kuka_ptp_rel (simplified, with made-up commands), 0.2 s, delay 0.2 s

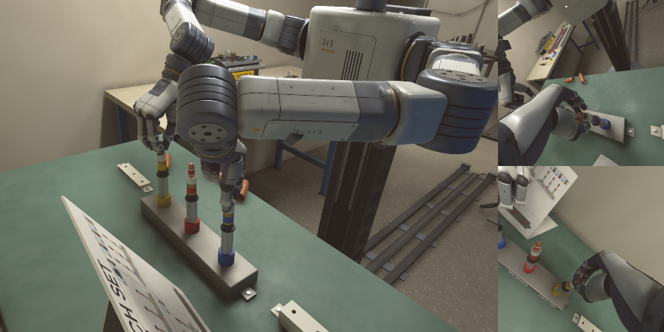R joints 106 38 -108 109 64 -61 71, 577 -106 185, 0 1 -100, 99 16 0, 2, tips 13 38 124, 24 56 125, 6 54 124, -10 42 57, -22 42 51. L joints 90 24 -89 58 126 -99 -102, 577 126 181, 0 -1 -100, 75 66 -1, 23, tips 15 -28 124, 24 -66 125, 6 -66 125, -10 -40 66, -21 -39 60. Torso joints 692. Base. Camera 879 488 502, -60 -64 -48, -75 66 7

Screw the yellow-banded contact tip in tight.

R: PTP_REL {A1 -1.07, A2 -7.18, A3 0.74, A4 -7.41, A5 6.06, A6 -13.04, A7 18.82}
R: GRIP(0.3)
L: PTP_REL {A1 0.03, A2 -0.14, A3 -0.01, A4 -0.16, A5 0.00, A6 -0.05, A7 0.01}
L: GRIP(22.8)
